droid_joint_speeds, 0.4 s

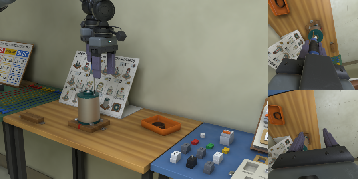R joints 122 56 -122 128 -76 10 47, 383 -277 288, 1 0 -100, -93 -37 -1, 62. L joints 112 -3 -108 88 -71 22 79, 447 -73 300, 0 -1 -100, -98 21 -1, 30. Torso joints 495. Base. Camera -109 -1184 514, 54 80 -27, 83 -56 1

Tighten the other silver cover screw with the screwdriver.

[0.00, 0.00, 0.00, 0.00, 0.00, 0.00, 0.00, 0.34, -0.13, 0.02, 0.13, -0.03, -0.15, -0.14, 1.74, 0.99, 0.001, 0.000, 0.000, 0.000]
